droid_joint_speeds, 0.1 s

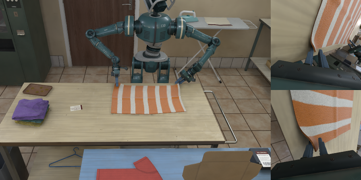R joints 32 78 -76 128 14 -46 -18, 372 -297 888, 58 8 -81, 81 11 58, 18. L joints 9 72 -45 115 -80 43 -160, 315 209 888, 7 -69 -72, 6 -72 69, 17. Torso joints 491. Base. Camera 2009 -167 2050, -81 1 -59, -1 100 3

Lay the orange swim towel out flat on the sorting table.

[0.05, 0.14, 0.01, 0.16, 0.20, -0.05, -0.09, 0.84, -0.04, 0.16, 0.07, 0.06, 0.17, -0.01, -0.09, 0.82, 0.001, 0.000, 0.000, 0.00]
